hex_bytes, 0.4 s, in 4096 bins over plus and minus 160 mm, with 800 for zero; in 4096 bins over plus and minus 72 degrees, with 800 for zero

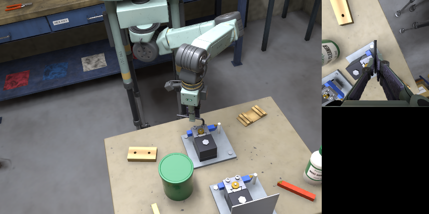R 24 783 689, -2 100 1, 29 0 96, 4. Base. Camera 903, -8 72 68, 99 11 0

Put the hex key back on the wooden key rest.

7EE85280980180692AFF0800800800
